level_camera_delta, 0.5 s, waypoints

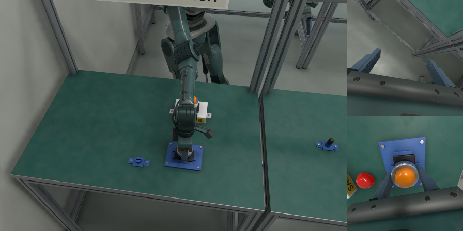R 33 887 557, 0 100 0, -3 0 -100, 59. L 596 794 1143, 18 85 -49, -94 0 -35, 110. Base. Camera 943, -1 78 63, 100 1 0

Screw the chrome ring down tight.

R501500500500601500494
